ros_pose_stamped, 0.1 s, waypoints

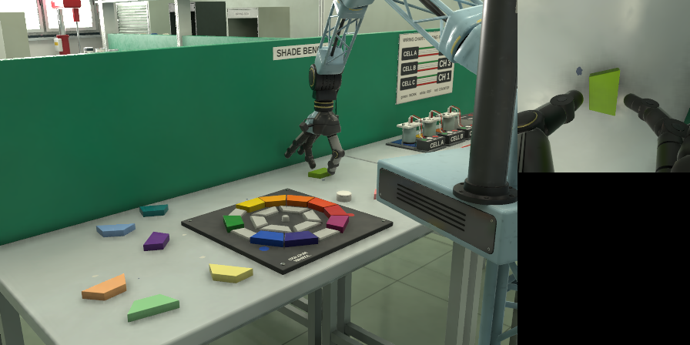R 834 -10 24, 2 1 -100, 95 32 3, 56, tips 0 -41 176, 30 125 157, 0 39 178, -30 125 157. Base. Camera -628 779 496, 89 -35 -29, -37 -93 -3
pose: {position: {x: 0.8341, y: -0.0101, z: 0.0244}, orientation: {x: 0.581, y: 0.814, z: 0.013, w: 0.006}}
gripper: {position: 0.0559}
thumb: {thumb_x: 0.0000, thumb_y: -0.0407, thumb_z: 0.1761}
index: {index_x: 0.0303, index_y: 0.1249, index_z: 0.1567}
middle: {middle_x: 0.0000, middle_y: 0.0385, middle_z: 0.1780}
ring: {ring_x: -0.0303, ring_y: 0.1249, ring_z: 0.1567}
base: {forward: 0.0000, left: 0.0000, turn_left: 0.000}

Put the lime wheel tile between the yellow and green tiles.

pose: {position: {x: 0.8337, y: -0.0108, z: 0.0119}, orientation: {x: 0.584, y: 0.812, z: 0.014, w: 0.008}}
gripper: {position: 0.0561}
thumb: {thumb_x: 0.0000, thumb_y: -0.0410, thumb_z: 0.1760}
index: {index_x: 0.0303, index_y: 0.1251, index_z: 0.1565}
middle: {middle_x: 0.0000, middle_y: 0.0387, middle_z: 0.1778}
ring: {ring_x: -0.0303, ring_y: 0.1251, ring_z: 0.1565}
base: {forward: 0.0000, left: 0.0000, turn_left: 0.001}
